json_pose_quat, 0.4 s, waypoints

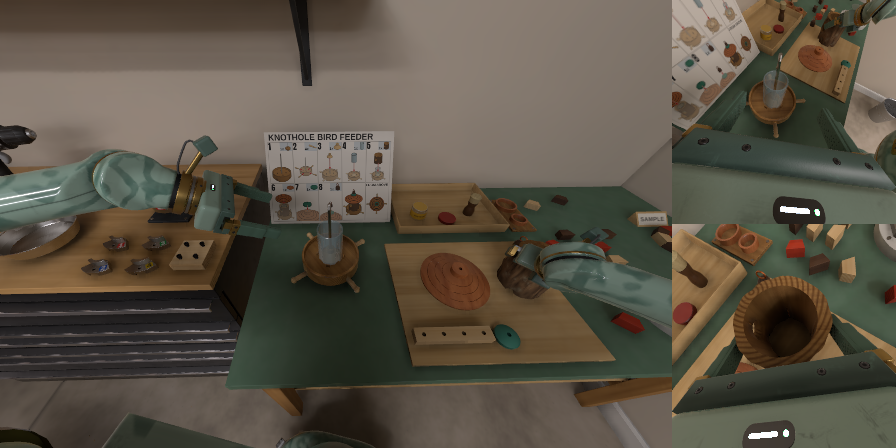R 562 -413 94, 61 -38 -70, -53 -85 0, 110. L 450 206 261, 43 -71 -56, -86 -51 -2, 100. Base. Camera 148 15 554, 71 13 -70, 18 -98 0
{"right": {"position": [0.562, -0.413, 0.094], "rotation": [0.107, 0.887, -0.252, 0.372], "gripper": 0.110}, "left": {"position": [0.450, 0.206, 0.261], "rotation": [0.225, 0.766, -0.441, 0.410], "gripper": 0.100}, "base": [0.000, 0.000, 0.000]}

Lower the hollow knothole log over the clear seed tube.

{"right": {"position": [0.576, -0.421, 0.089], "rotation": [0.106, 0.887, -0.252, 0.372]}, "left": {"position": [0.450, 0.207, 0.261]}}
